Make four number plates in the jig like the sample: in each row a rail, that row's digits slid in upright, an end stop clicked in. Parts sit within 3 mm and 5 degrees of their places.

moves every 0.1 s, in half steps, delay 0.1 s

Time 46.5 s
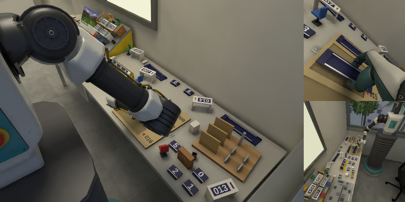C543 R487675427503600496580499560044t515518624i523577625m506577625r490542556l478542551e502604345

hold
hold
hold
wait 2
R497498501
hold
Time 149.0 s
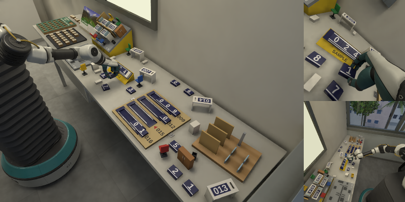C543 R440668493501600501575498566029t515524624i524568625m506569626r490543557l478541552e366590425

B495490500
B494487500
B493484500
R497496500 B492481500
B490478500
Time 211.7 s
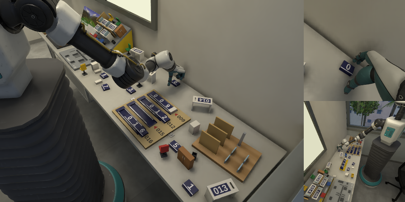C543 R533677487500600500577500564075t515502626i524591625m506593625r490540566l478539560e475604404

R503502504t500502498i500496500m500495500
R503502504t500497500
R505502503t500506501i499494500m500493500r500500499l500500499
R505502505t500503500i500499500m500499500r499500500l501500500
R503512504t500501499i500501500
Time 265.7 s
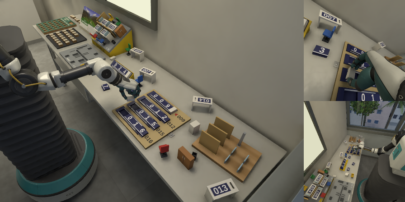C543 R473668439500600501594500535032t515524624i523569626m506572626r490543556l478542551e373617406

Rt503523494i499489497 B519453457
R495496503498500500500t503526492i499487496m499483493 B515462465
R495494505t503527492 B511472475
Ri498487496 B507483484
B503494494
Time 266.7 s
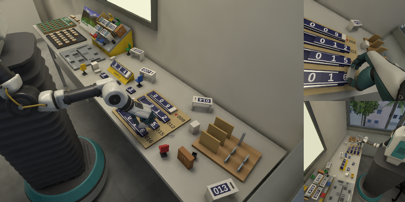C543 R488668398500600500598500519031t515524624i523569625m506571626r490543556l478542551e385617382

hold
hold
hold
R503496492500486500500
R508496481500470500500
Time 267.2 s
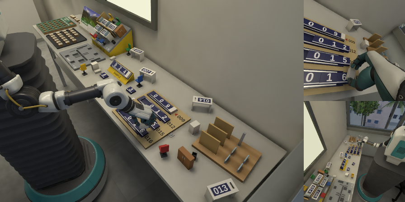C543 R488668397500600500598500519031t515524624i523569625m506571626r490543556l478542551e385617381

R511496473500464500500
R509500475500464500500
R508506479502464500500
R508514481502464500500
R508526485500474500500
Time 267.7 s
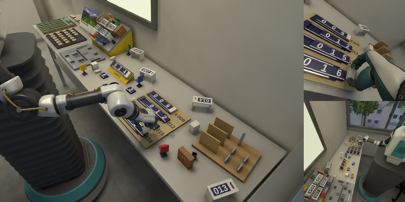C543 R491669391500600500588500548031t515524624i523569625m506571626r490543556l478542551e392612372

R503536490500484500500
R498526496500492498500
R498506500
hold
hold
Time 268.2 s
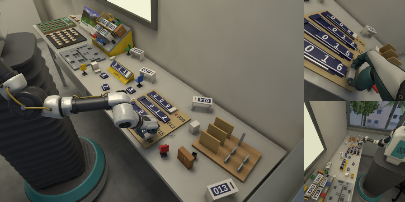C543 R492676389501600501580499560031t515524624i523569625m506571626r490543556l478542551e396610372

Rm500482492
R498498502498502500500
R498506502489510493500
R498514504481516486500
R495514507487512488500
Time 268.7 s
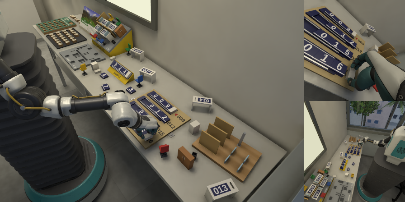C543 R493677388504600495583499556031t515524624i523569625m506571626r490543556l478542551e395611373

R493510507
R486512515t503529491i499488497
R479512526
R472512535500500502500t504530490
R470512537t504531490i499487497m499481493
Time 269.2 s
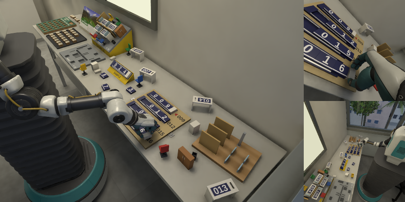C543 R491678391509599491585497553032t514523624i523568625m506571625r490543556l478542551e390614377

R468512537
R468512535i499487496
R473512529t504529491m500482493
R479512522t504528491i500488496m501484493
R482512516t504527492m502484494
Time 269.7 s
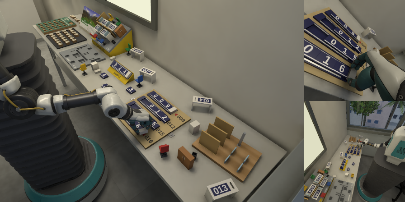C543 R486678398510599490585497553029t515524624i523564624m504571625r490543556l478542551e384617380

R489514511t502524493i500498500
R491518511t501522493i499501501m502482494
R491524511t501521493
R491534509i500499500m502485496
R491542509
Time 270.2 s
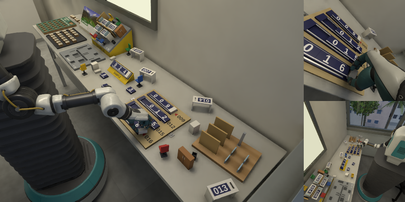C543 R485678399511599490585496553026t515525624i522559623m504572624r490543556l478542551e383618381

R489546509t502526492i500498499m502485497
R489548509t503532489i499497498m502484497
R487548509t503536488i499496498m502484497
Rt503539486i499495498m502483497
Rt504543483i499494498m501481496
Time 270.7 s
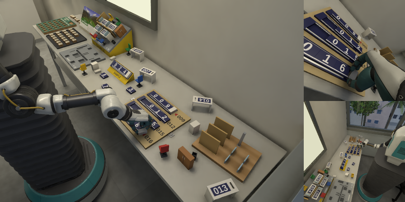C543 R486679399513599490585494553027t516521624i522556622m504570622r490543556l478542551e384618382

hold
R485542508t503541484i500496498m502482496
R485522508t503539486i500497499m502483497
R485504510t503535488i500499500m502484498
R482500518t502530490i500501500m502485497
R479504524t501522494i500503501m502486497
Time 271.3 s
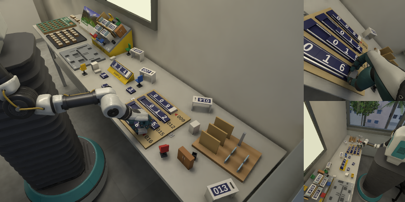C543 R485678399510599490585496553023t516526624i522555622m503573625r490543556l478542551e383618381

R483508522t500514497i501506502m502487497
R488512513t499508498i501507502m502488497
R498510504t498487504i502511503m501503502r500497510l501497509
R496516500i502512504
R496520498t499486504i502513504
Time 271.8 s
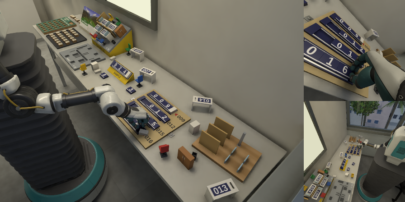C543 R483679402509599491584497553011t516537622i523560623m506565624r490541561l479539555e382619382

R502498500500500500500t499486503i501511503
Rt499485503i500501500
Rt500487502i499497499
R498500502t500498500
hold
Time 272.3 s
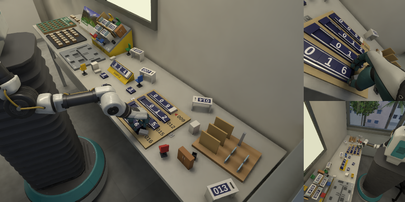C543 R484679402509599492585497553033t515521625i524569626m506567625r490540566l479539560e382618382

Rt501500500i500502500m500503500
R498494502t501492500i500510500m500511500
R500490502t500493500
R500484500m500507500
R500478500t500499500
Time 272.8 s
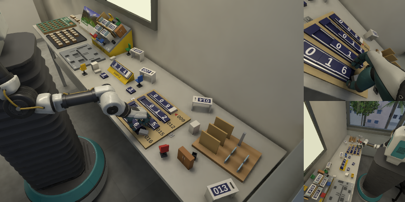C543 R484678402509599492584497553047t515515625i524577626m506577625r490540566l479539560e382618382

R500476500500508500500
R502476496502518500500
R503480494504526502500
R505486493504532502500
R507490493504536500500
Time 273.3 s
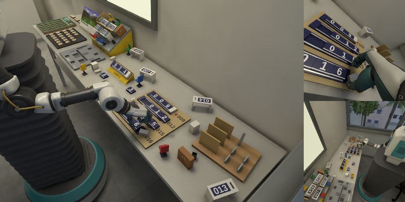C543 R484673401507599492591497540048t515515625i524578625m506578625r490540566l479539560e381619382

R507494493506538501500
R507494491506538503500
R507496491504538502500
R505496491504538502500
R505496491504538502500
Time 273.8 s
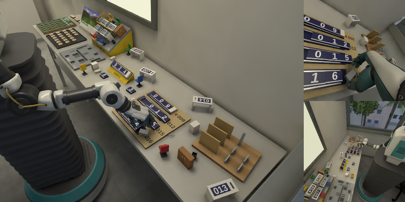C543 R486672398503600495600497506048t515515625i524578625m506578625r490540566l479539560e382619386

R507496491504536500500
R507496491504536500500
R505498493504534502500
R505498494504530502500
R500498496502520500500
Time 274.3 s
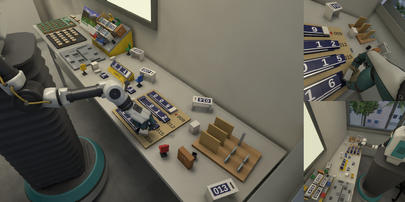C543 R488672396500600499596500474048t515515625i524578625m506578625r490540566l479539560e384619390

R500496498
R498496500500502500500
hold
hold
R500504500
R500514500500498500500
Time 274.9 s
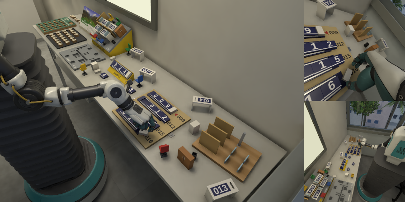C543 R488672395500600500594500467048t515515625i524578625m506578625r490540566l479539560e385618391

R500522500
R498526500
R498522502
R498516502
R498508502
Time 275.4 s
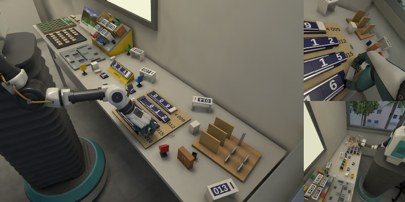C543 R488678395500600500595500468048t515515625i524578625m506578625r490540566l479539560e386618392

hold
hold
Rt500504500i500497500m500497500
Rt500507500i500489500m500489500
Rm500495500
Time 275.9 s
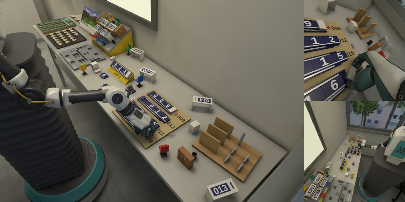C543 R488680395500600500595500468045t515517625i524576626m506576625r490540566l479539560e386618392

Rt500502500i500494500m500494500
Rt501516497i499496499m500495498l500500499
Rt503535489i498487496m499486495r500500497l500500498
Rt506550478i497478492m499479490l501500497
Rt506548477i498475491m499476489r500500497
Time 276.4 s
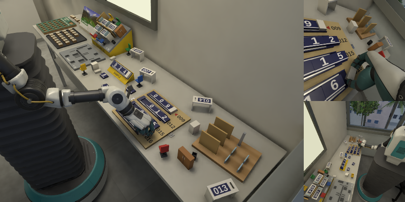C543 R488680395500600500595500468036t515521624i523572626m506572626r490540564l479539558e386618392

R500492502t505549477i498473490m499474488r500500497l501501497
R500486502t505548478i497473491m499475489r500500497
R500480500t505546480i497475492m499476490r500500497l500500498
R498480500500492500500t505542483i498478494m499479492r500500497l500500498
R498482500500480500500t503535488i499482495m499482494l500500498
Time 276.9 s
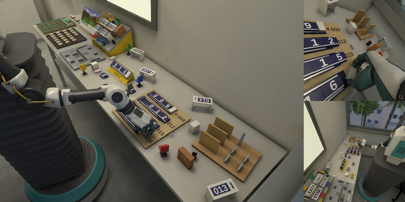C543 R489677395500600500595500469035t515521625i524571625m506571625r490540560l479540554e386618392

R498488498500472500500t503530491i498484496m500485495r500501498l500501498
R500490498500466500500t502525493i498487497m500487496
R500494500500462500500t502522494i498488497m500489496r500501499l500501499
R498494500500460500500t502524494i499487497m499487496r499501499l500501499
R498496498500460500500t503532490i498483496m499484494
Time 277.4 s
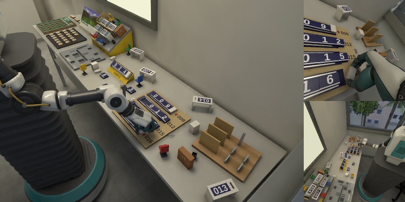C543 R489675395500600500600500498037t515520624i523572626m507572626r490541557l479541552e385618386

R498494498500462500500t504543483i498478493m499479491r500501499
R500494498500462500500t505546480i497476492m499477490r500502499
R500496500500462500500t505547480i497475492
R500496498500462500500i497476492
R498498498502462500500t505545481
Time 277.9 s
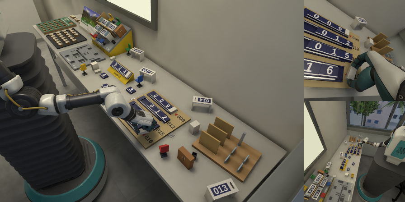C543 R489675394500600500594500533036t515521625i523571625m506571625r490543556l478541551e387616379

R498498498502466500500t505542483i498478493m499479492
R498500498500470500500t504539486i498480494m499481493
R500500500500476500500t504536488i498481495m500482494
R500498500500482500500t503535488i499482495m500483494
R498496502500490500500t503534489
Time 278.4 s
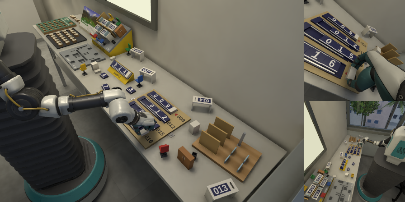C543 R489676393500600500582500558036t515521625i523571626m506571625r490543556l478541551e392613374

Rt503533489i498483495m499483494
R498496502t503532490m499484494
hold
Rt503535488i499481495m500482493
R500504502t504536488
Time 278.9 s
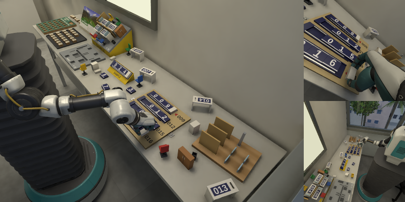C543 R489676393500600500580500560036t515520625i523571625m506571625r490543556l478541551e393612374

R502512502500502500500
R502514504
R498510504t503535488i497482495
R491504509t503535489m498483494
R484500518
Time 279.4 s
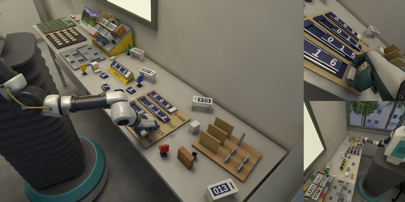C543 R489679394499600500581500559036t515520625i524571626m507571625r490543556l478541551e394612375

R479498524
R481496526
R483498522
R486496517
R491496511
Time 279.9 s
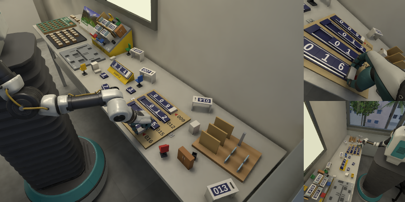C543 R485679399500600500581500559036t515520625i524571626m506571625r490543556l478541551e389615377

R495500506
R498504502
R498510502
R498518502t504536488i498481495m500482494
R496526500t504537487
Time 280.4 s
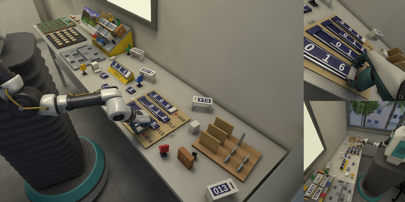C543 R485680400500600500581500559036t515520625i523571625m506571625r490543556l478541551e389615378

R496532500t504539486i498481494m500482493
R496540500t504541485i498480494m499481493
R494540499t504544483i498479494m499480493
R492540499t505550479i497478493m499479492
Rt506552477i497477492m499478491
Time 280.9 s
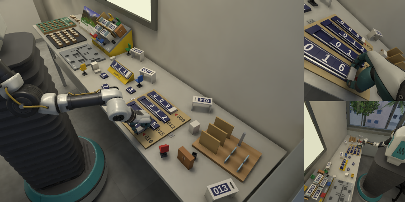C543 R485680400501600500581499559035t515518624i524568625m507568624r490543556l478541551e390615379

hold
Rt505551479i497478493m498479492
Rt505549479i497479493m498480492
R490542499t505548481i498480494m498481493
Rt504545483i498482494m498483494
Rt504544485i498483495
Rm499484495
hold
Rt504540487i498485496m499486495
R492526499500500502500t501519497i499493499m499493499
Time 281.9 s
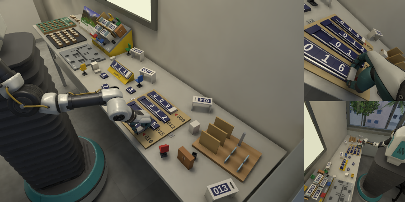C543 R485680400501600500581499559036t515517624i524567624m507568623r490543556l478541551e391615380

R496502502500500500500t500499500i500501500m499500500
R498494502t500497500i500502500m500502500
Rt500496500i500504500m500504500
R496486500507500493500t500494499i500511500m501511500r500499502l500499502
R494472499518498486500t500497500m500509501r500498506l500498505
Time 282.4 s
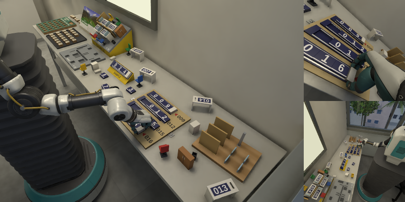C543 R486680400500600500581500559042t515513624i524570625m506570624r490543556l478541551e389615379

R492466497522498482500t501500500i500506500m500506501r500499505l500499504
R494464495524498481500t500502501m500502501r500499502
R491472491526498481500t500503500r500500502l501500502
R487480486524498483500i500501501m500501500
R489488489517500488500r500500502l500500502
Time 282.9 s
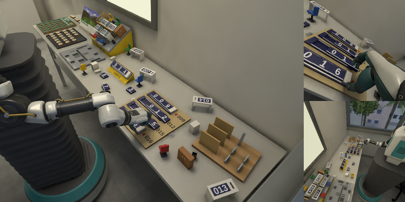C543 R485673400516597520578476558053t515512625i524580625m506580625r490541561l478540556e382614366

Rr500500502l500500502
Rr500500502
Rr500500502
R500498502l501500501
Rr500499501
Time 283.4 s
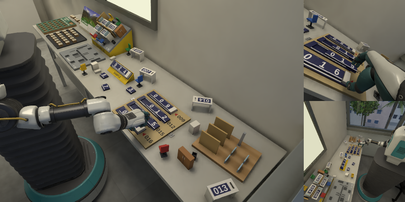C543 R484671398521594527576467556052t515513624i524581626m506580625r490541565l478540559e380612361

Rt501500500i500501500
Rt520508501i501514499m500507502r500499503
Rt545532492i501530494m500523503r499501521l500498508
Rt551555475i502546483m499553491r496532550l495511533
Rt530568459i502545475m498556482r492585541l485548543
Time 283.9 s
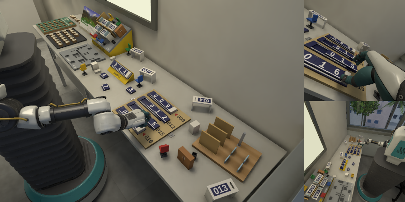C543 R484671398521594527576467556054t550532622i525603623m506598628r490539581l479538565e380612361

Rt495562457i501527483m498540480r493600506l480581516
Rt483538473i500510492m499520484l484566494
Rt492512491i500504496m500504496r500518489l494525489
Rt498497503i495489510m500487510l499505495
Rt496483511i491458525m499445520r502467517l502489507
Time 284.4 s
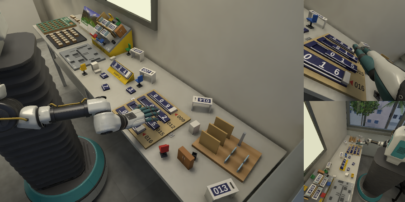C543 R484671398521594527576467556028t560601576i526640601m504648607r482638604l459614593e380612361

Rt485470512i492426525m500408495r505422505l508457511
Rt474460505i496426511m502416462r506413470l516428487
Rt470462494i499455500m503455450r505442448l515441463
Rt479475492r502481460l513473459
Rt488486495i500495499m500499490r501497484
